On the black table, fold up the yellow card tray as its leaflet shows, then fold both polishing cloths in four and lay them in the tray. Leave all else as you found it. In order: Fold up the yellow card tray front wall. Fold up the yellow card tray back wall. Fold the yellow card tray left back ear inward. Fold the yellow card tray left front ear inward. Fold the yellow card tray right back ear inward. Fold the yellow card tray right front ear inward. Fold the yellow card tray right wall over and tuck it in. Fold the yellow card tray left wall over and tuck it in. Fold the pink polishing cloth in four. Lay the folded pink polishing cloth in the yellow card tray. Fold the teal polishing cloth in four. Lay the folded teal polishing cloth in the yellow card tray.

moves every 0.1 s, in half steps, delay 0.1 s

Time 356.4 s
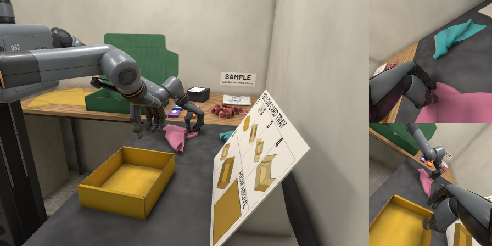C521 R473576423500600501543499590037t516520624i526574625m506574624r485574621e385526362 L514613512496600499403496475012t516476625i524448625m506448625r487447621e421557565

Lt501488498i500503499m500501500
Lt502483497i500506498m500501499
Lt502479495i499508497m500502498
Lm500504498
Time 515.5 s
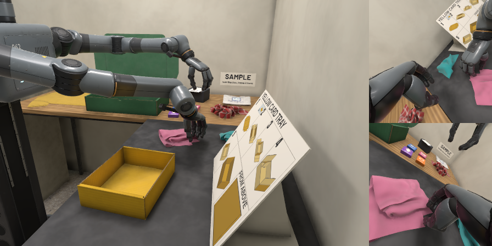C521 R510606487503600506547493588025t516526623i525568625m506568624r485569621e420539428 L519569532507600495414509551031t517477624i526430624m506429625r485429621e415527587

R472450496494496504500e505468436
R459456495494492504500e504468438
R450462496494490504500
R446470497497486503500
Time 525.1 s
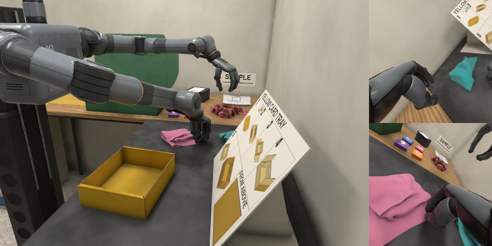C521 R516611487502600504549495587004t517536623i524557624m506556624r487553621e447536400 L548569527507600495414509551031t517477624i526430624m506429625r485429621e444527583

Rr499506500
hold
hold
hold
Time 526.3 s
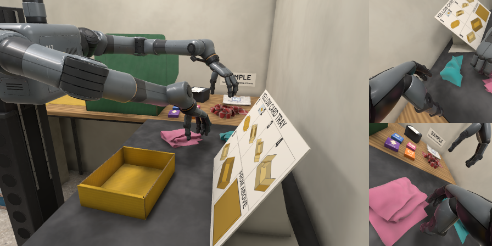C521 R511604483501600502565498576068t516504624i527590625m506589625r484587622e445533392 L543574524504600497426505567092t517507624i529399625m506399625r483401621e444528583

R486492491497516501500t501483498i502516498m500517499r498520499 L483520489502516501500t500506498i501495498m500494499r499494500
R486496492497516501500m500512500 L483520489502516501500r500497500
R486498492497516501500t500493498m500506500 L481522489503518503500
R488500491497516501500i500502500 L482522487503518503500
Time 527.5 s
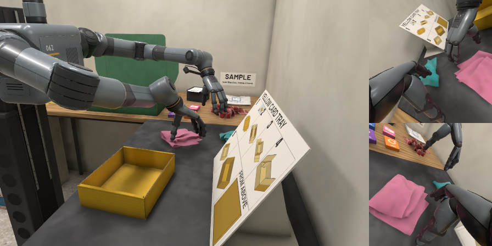C521 R503603478500600498587501549096t517487622i529606624m506607625r482607621e442537387 L530589516501600502455499589096t517513622i529398625m506393624r482393621e444534582

R489502494499514502500 L482526487503516499500
R489502494498514499500 L482526487503514499500
R491502496498512499500 L482524487501514498500
R491502495497512501500 L482524487501514498500
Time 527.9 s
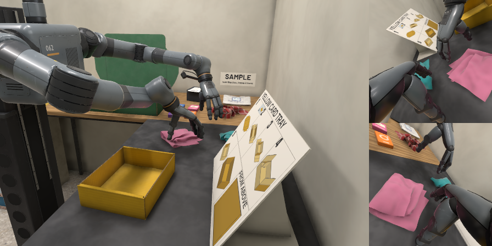C521 R501603477499600497592502540096t517487622i529606624m506607625r482607621e441538386 L527595513503600503465498594096t517513622i529398625m506393624r482393621e444536581

R491502496497512501500 L483524487502512501500e501506496
R491502496500512500500 L483524487502512501500e504504495
R491502495500510500500 L485522488501512498500e501504498
R493502495497510501500 L485522488501510498500
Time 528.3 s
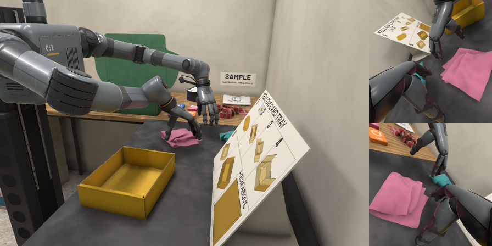C521 R499604476498600497595503532096t517487622i529606624m506607625r482607621e440540386 L523600511504600504474497597096t517513622i529398625m506393624r482393621e444538581

R493502497497510501500 L485520490503510499500
R494502498500508500500 L486518491503510499500
R496500499500504500500 L491512495
L497504497
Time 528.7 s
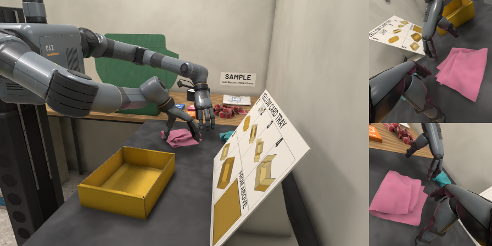C521 R498604475498600496596503526096t517487622i529606624m506607625r482607621e440540387 L520603509505600505480496598096t517513622i529398625m506393624r482393621e444539580

hold
hold
R500500500
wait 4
R502506505500504500500 L501508498500502500500
R503512510500508500500 L499516497498504499500
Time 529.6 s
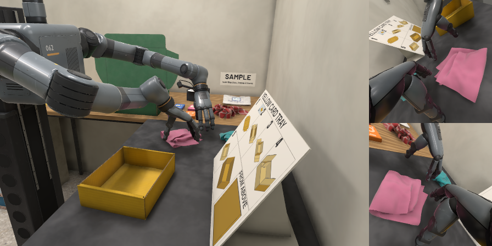C521 R498604475498600496596503526096t517487622i529606624m506607625r482607621e441541387 L521604509505600505480496598096t517513622i529398625m506393624r482393621e444539580

R504516512498510499500 L499522497497506501500
R506518513499512497500 L501520498
R506518513501510498500 L500520496498504499500
R505516510500510500500 L498518495498506499500
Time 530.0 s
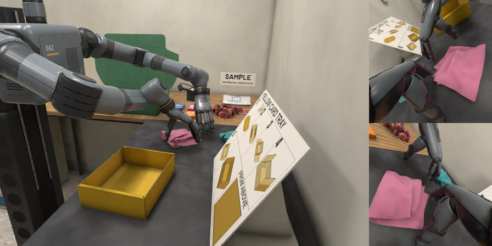C521 R499607478498600496598503519096t517487622i529606624m506607625r482607621e442544392 L520608508504600503484497599096t517513622i529398625m506393624r482393621e444542578

R504512508500508500500 L500514496
R504508508498506499500 L499512497500502500500
R502506505 L499508497500502500500
R501502503501502498500 L501504498
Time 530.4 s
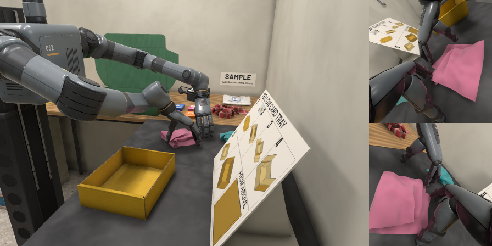C521 R500610480498600495599503513096t517487622i529606624m506607625r482607621e442546395 L520611507505600503487498599096t517513622i529398625m506393624r482393621e445544577

hold
R500500500
hold
hold
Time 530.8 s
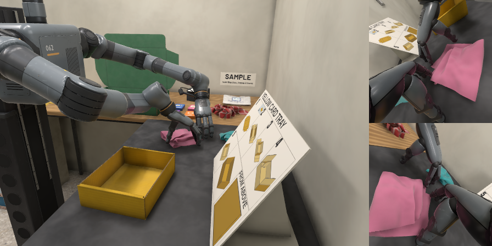C521 R500610480498600496599502513096t517487622i529606624m506607625r482607621e442546395 L520611507505600502487498599096t517513622i529398625m506393624r482393621e445544577

hold
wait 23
R500502500 L498504499
R500506500 L497508497
R498508499 L497508497
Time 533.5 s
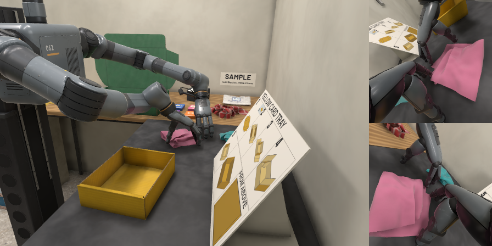C521 R500611480498600496599502513096t517487622i529606624m506607625r482607621e442546395 L520612507505600502487498599096t517513622i529397625m506393624r482393621e445544577

R498506499 L499506497
R500504500 L498504499
L498504499
hold
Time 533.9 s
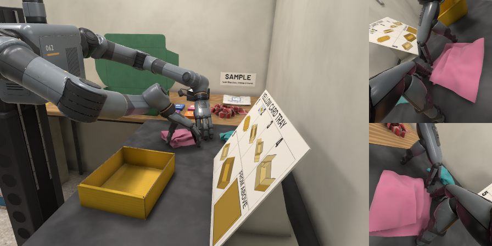C521 R500612480498600496599502513096t517487622i529606624m506607625r482607621e442547395 L520613507505600502487498599096t517513622i529397624m506393624r482393621e445545577

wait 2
Li500496498
R500502500 L500502500
Li501495498
Li501494498
L500502500
hold
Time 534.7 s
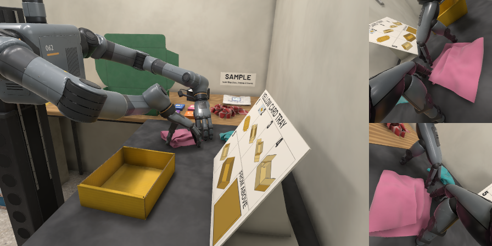C521 R500612480499600496599502513096t517487622i529606624m506607625r482607621e442547395 L520614507505600502487498599096t517513622i529394623m506393624r482393621e445545577

Rm500501500 Li500499500
Li500502501
R500502500m500501499
hold
Lm500501500
L500502500
hold
Rm500500501 Li500501500
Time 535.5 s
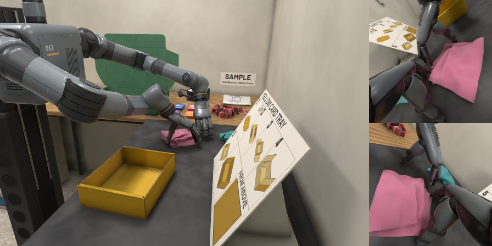C521 R500612480499600496599502513096t517487622i529606623m506608624r482607621e442547395 L520614506505600502487498599096t517513622i529393623m506393624r482393621e445545577

Lm500500501
hold
Rm500499500
hold
R501504498
hold
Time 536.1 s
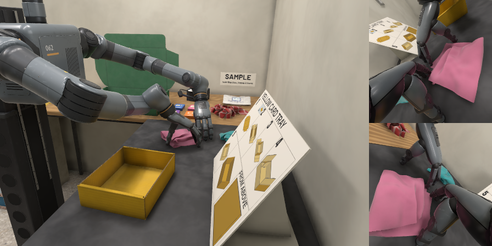C521 R500612480499600496599502513096t517487622i529606623m506607624r482607621e442547395 L520614507505600502487499599096t517513622i529394623m506393625r482393621e445545577

R500504500499500502500
Lm500501500
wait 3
Rm500499501
hold
hold
R504504500
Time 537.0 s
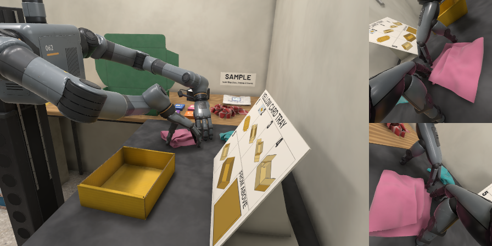C521 R500612480499600496599502513096t517487622i529606623m506607625r482607621e442547396 L520614507505600502487499599096t517513622i529394623m506393625r482393621e445545577

R509504499e505492504
R511504498
R515504499
R517504500m500502500
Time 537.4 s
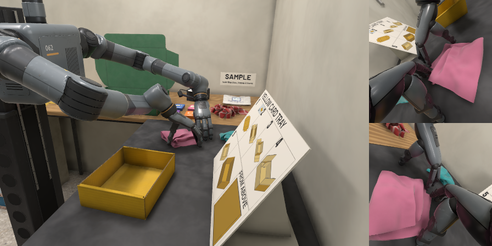C521 R502612480499600496599502513096t517487622i529606623m506604625r482607621e443546396 L520614507505600502487499599096t517513622i529394623m506393625r482393621e445545577

R518504498m500503500
R518504498
R518504498m500504499
R517504500
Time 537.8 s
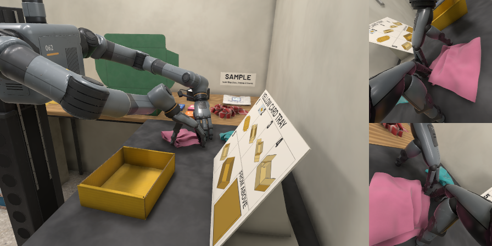C521 R505612480499600496599502513096t517487622i529606623m506606625r482607621e443546397 L520614507505600502487499599096t517513622i529394623m506393625r482393621e445545577

R516504502
R515504501 Lm500501500
R511504500
R509504499m500502500
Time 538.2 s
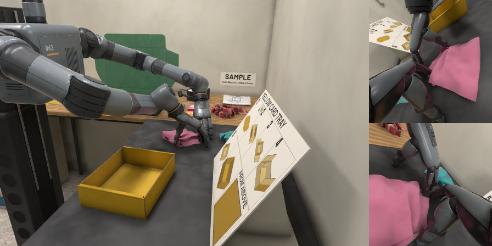C521 R508612480499600496599502513096t517487622i529606623m506607624r482607621e444546399 L520614507505600502487499599096t517513622i529394623m506393624r482393621e445545577

R507504498
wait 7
Rm500501501
hold
hold
Rm500501500
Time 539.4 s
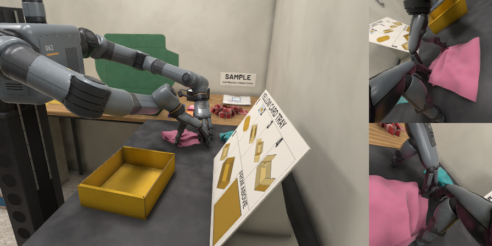C521 R509612480499600496599502513096t517487622i529606623m506607625r482607621e444546399 L520614507505600502487499599096t517513622i529394623m506393624r482393621e445545577

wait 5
Lm500501501
Rt500505501i500499500m500500499r500499500 Lt500495502i500503502m500503501r500501500
R500500500t500514502i499494501m500493500r501493500 L502496501t500486502i499512502m500508500r501507500
R496494499t500518502i499489501m500488500r501488500 L502486501t500482502i498516502m500512500r501511500
R494488498t500515501i499486501m500487501r501488500 L500478500t500487500i499513500m500511499r501511500
R494486500t500512500i499488500m500488500r501488500 L498474499t500490500i499510500m500512500r501511500
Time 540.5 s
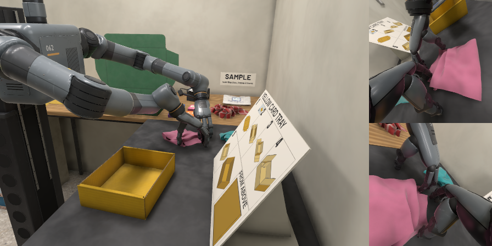C521 R508611480498600496599502513074t517504624i528594625m506596625r483595621e444545399 L520611507504600502487498599072t517496624i528410625m506404624r483404621e445544577

R496486500t500512500i499489500m500488500r501488500 L500474500t500489500i499510500m500512500r501511500
R496486500t500514500i499489500m500488500r501488500 L500476500t500487500i499511500m500512500r501511500
R498484499t500506500i499488500m500488500r501488500 L500478500t500488500i499511500m500512500r501511500
R498484499t500503500i499489500m500488500r501489500 L500480500500498500500i500505500m500512500r501511500
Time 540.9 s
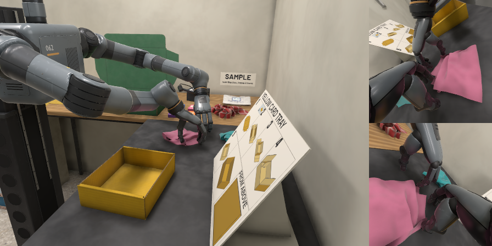C521 R507608480498600496599503513046t517518624i526579625m506581625r484580621e444544398 L520606507505600502487498599045t517482624i526423625m506419624r484418621e445542578

R497484501t500502500i500495500m500495500r500495500 L502480501500496500500t500499500i500505500m500505500r500505500
R497486501i500497500m500495500r500496500 L504480501500494500500t500502500i500502500r501506499
R500486500t500503500e503486497 L505480504499492502500t500497499i500505499m500501500
R500484500t500502499i500496499r501493500 L504480506499490502500t500498500i500501500m500503500r500503500
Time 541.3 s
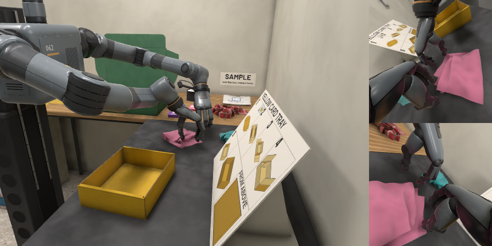C521 R507605480498600496599502513037t517520624i526573625m506573625r485573621e444542397 L520602507504600502483498598037t517480624i526427625m506425624r485427621e444540579

R502482501t500501500i500499500r500496500 L505482508499492502500t500496500i500503500m500501500
R501482503r500501500 L507482509497492501500t500501500i500499500m500501500
R501484503 L509482510497492501500t500501500
R501486503 L510484512499492502500m500501500
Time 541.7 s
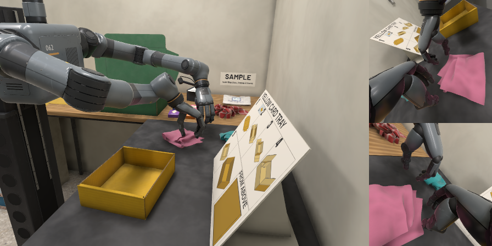C521 R507601481498600496599502513035t517521624i526572625m506572625r485571621e445540397 L522598509503600501476499597034t517478624i526428625m506427624r485427621e444538580

R504492501 L512486513500492500500
R506496502502502501500 L512486513500492500500
R505500504 L511486515499492502500
R505502504502504501500 L513484516499492502500
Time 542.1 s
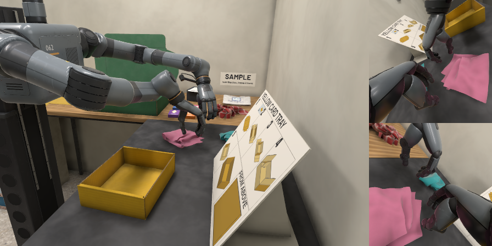C521 R508600481498600496599503512035t517521624i526572625m506572625r485572621e445540398 L524595512502600501471499596035t517479624i526428625m506428624r485427621e444537581

R507502505502504501500 L513486516499494502500
R507502503502502501500 L511488515499494502500
R509504504501502503500 L512490513500494500500e501488503
R509506505501502503500 L514490514500494500500
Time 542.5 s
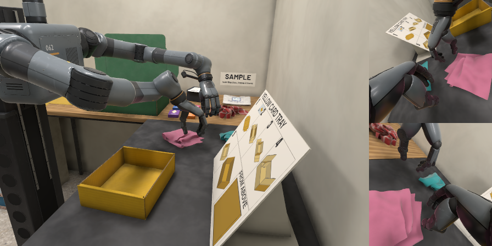C521 R510601482496600498599504510035t517521624i526572625m506572625r485572621e446541399 L527592515501600501466500594035t517479624i526428625m506428624r485427621e444535581

R509508505502502501500 L513490516499494502500
R509508504502502501500 L511492515499494502500
R509510504502502501500 L511492515500494500500
R509510505502502501500 L510492512500496500500
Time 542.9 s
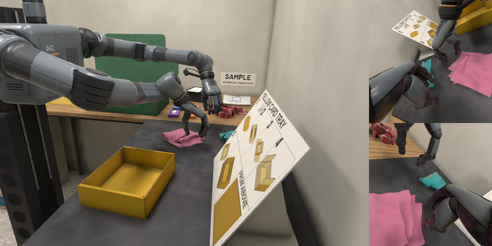C521 R512603483495600499600505508035t517521624i526572625m506572625r485572621e446542401 L530591518500600501462500592035t517479624i526428625m506428624r485427621e444534581

R506506502502502501500 L507494509500496500500
L503500503500498500500
hold
hold
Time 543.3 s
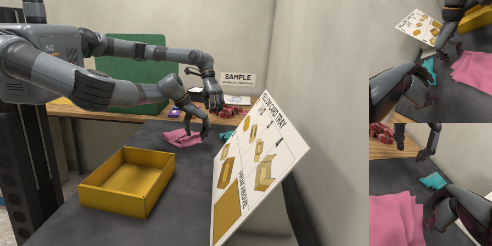C521 R513603483495600500600505508035t517521624i526572625m506572625r485572621e446542402 L531590520500600500460500592035t517479624i526428625m506428624r485427621e444534581

R501506503500492500500
R504512508500484500500
R507516511501478498500
R507516511501476498500
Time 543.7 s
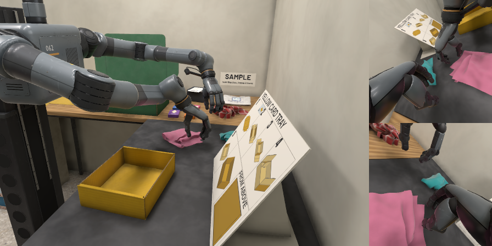C521 R514606485495600499598505518035t517521624i526572625m506572625r485572621e446543402 L531590520500600500460500592035t517479624i526428625m506428624r485427621e444534581

R507516511500476500500e501494503
R507514511500476500500e501494503 L500498500
R507514511501478498500e501496503
R505514508503480499500
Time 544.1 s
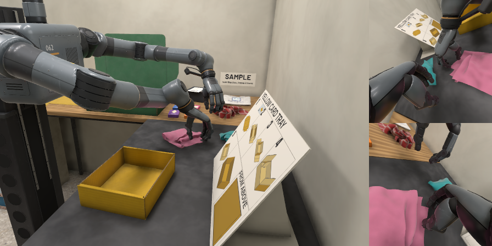C521 R515609487496600498594504535035t517521624i526572625m506572625r485572621e446542403 L531590520500600500460500592035t517479624i526428625m506428624r485427621e444534581

R504508506502484501500
R503506503500490500500
R501504503
R499500502500498500500
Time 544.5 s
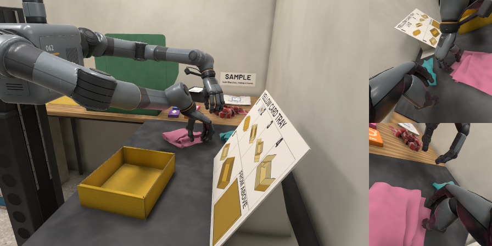C521 R516611488496600498591504542035t517521624i526572625m506572625r485572621e447542404 L531590520500600500460500592035t517479624i526428625m506428624r485427621e444534581

hold
hold
R501504498
R500508500
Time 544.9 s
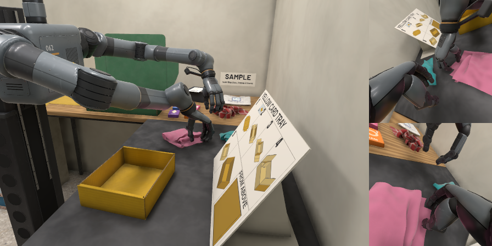C521 R516611488496600498590504543035t517521624i526572625m506572625r485572621e447542404 L531590520500600500460500592035t517479624i526428625m506428624r485427621e444534581

R498508499
R498506499
R500504500
R500504500
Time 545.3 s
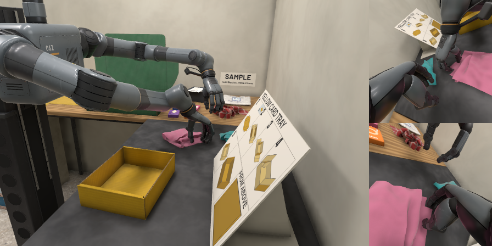C521 R516612488496600499590504543035t517521624i526572625m506572625r485572621e446543404 L531590520500600500460500592035t517479624i526428625m506428624r485427621e444534581

hold
Ri500501500
Rt499501500
hold
R498504499500500500500t499501499
R498506499501500498500
R498506499501500496500
hold
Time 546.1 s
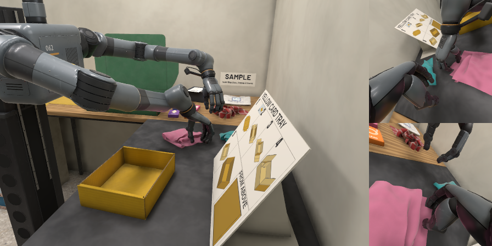C521 R516612488498600499590503543034t516521623i526572625m506572625r485572621e446543404 L531590520500600500460500592035t517479624i526428625m506428624r485427621e444534581

R498506499i500502500
R500506500500500500500t501500500
Rm500500499
hold
Rt501500501
Rt501502500i500499500r500496500
R498506499t501506499i500497499m500498500r500495500
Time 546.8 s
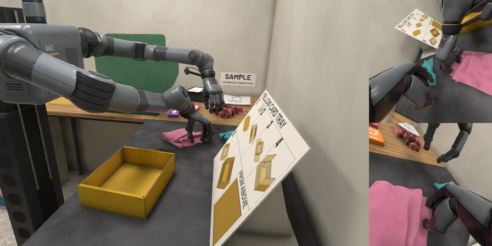C521 R516612488498600499590502543034t516522623i526573625m506572624r485571621e446543404 L531590520500600500460500592035t517479624i526428625m506428624r485427621e444534581

Rt501510498i500494499m500497500
R497506497t501510498m500497500
Rt501508499i500496500m500498500r500499500
R499506497t501506500i500497500m500497500r500498500
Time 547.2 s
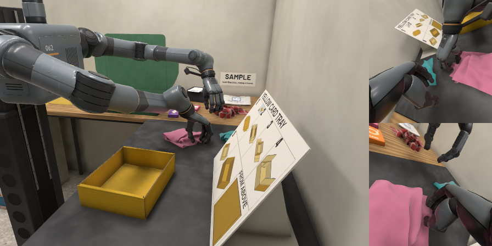C521 R515612488498600499590502543021t517530622i525567624m506569624r486567621e446544403 L531590520500600500460500592035t517479624i526428625m506428624r485427621e444534581

R498506499t500505500i500497500r500497500
R496506499t500505500i500496500m500497500r500497500
Rt501505499i500496500m500497500r500497500
R499506497t501505499m500497500r500497500
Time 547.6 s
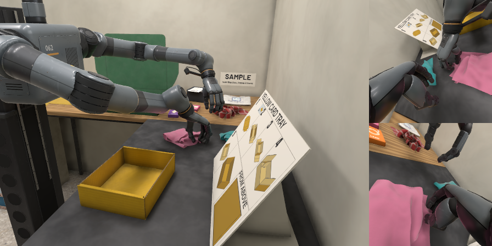C521 R514612488498600499590502543014t517534622i525563624m506566624r486564621e446544403 L531590520500600500460500592035t517479624i526428625m506428624r485427621e444534581

R499506497t501505499i500497499m500497500r500497500
Ri500497499m500497499r500497500
R496506499t500503499i500497499
Ri500497500m500498500r500498500
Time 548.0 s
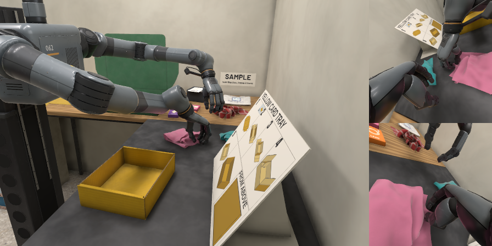C521 R514612488499600500590502543006t518538621i525560623m506562623r486560621e445544402 L531590520500600500460500592035t517479624i526428625m506428624r485427621e444534581

Rt500502500
hold
Rt500503500i500498500m500498500r500498500
Ri500497500
Rt500504499i500497499r500498500
Ri500496499m500498500r500498500
Rt501504499
hold
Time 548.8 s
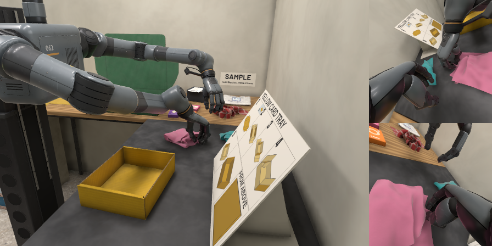C521 R514612488499600500590501543000t517541621i525558624m506559624r487556621e445544402 L531590520500600500460500592035t517479624i526428625m506428624r485427621e444534581

Ri500496499m500498499r500499500
hold
Rr500499500
R497496497500498500500
R495482496500494500500
R495468496501492498500
R493460495501488498500
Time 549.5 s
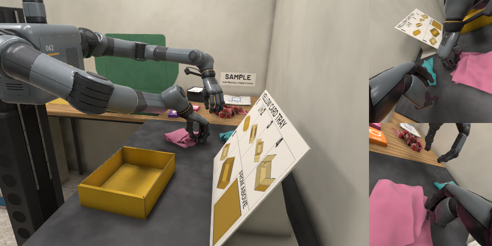C521 R514610487499600500589501545000t517541621i524557624m506558624r487555621e445542400 L531590520500600500460500592035t517479624i526428625m506428624r485427621e444534581

R488460491500486500500
R487462489500486500500m500498500
R485464484500484500500
R484462481499484502500e498464471
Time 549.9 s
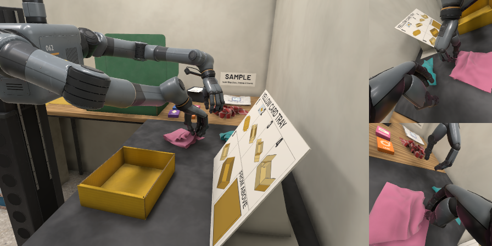C521 R511602485500600500584500554000t518541621i524557624m506558624r487555621e445537394 L531590520500600500460500592035t517479624i526428625m506428624r485427621e444534581

R482464480501484503500t500504499i500496499r500499500e495462468
R480466480502484501500
R479470481500484500500
R479472481500484500500m500498499
